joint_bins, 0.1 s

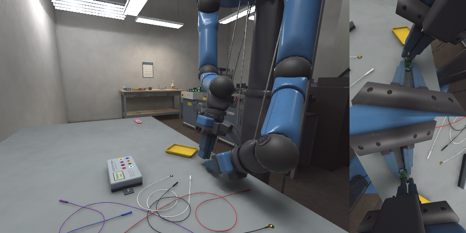R joints -55 10 77 -13 -81 -26, 372 114 38, 24 -3 -97, 96 -13 24, 9. L joints 22 4 61 50 -99 54, 373 151 18, -9 -85 -52, -99 11 0, 19. Torso joints 845. Base. Camera 730 495 271, -52 -83 -20, -85 53 1

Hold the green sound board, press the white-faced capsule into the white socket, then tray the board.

128 128 127 128 129 128 0 128 128 128 128 128 128 0 128 128 128 128
